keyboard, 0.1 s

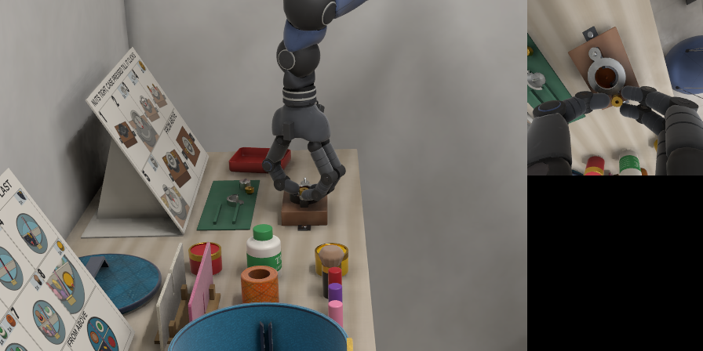R 44 606 1487, 0 100 0, 84 0 -54, 16, tips 0 -20 159, 15 18 160, -15 19 160. Base. Camera 1459, -2 36 93, 100 5 0

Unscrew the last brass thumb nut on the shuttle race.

> e10 x1
